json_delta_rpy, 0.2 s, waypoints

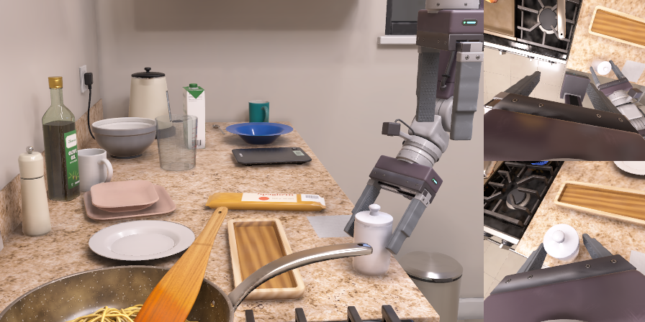R 514 99 63, 55 35 -76, 53 -85 0, 84. L 484 279 299, 0 0 -100, 0 -100 0, 110. Camera 802 1035 447, -6 -97 -25, -100 7 0

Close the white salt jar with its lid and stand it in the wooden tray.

{"right": {"position": {"x": -0.8, "y": 0.0, "z": -14.6}, "rotation": {"roll": 0.6, "pitch": -1.2, "yaw": 0.0}}, "left": {"position": {"x": -0.3, "y": -0.2, "z": 0.1}}}
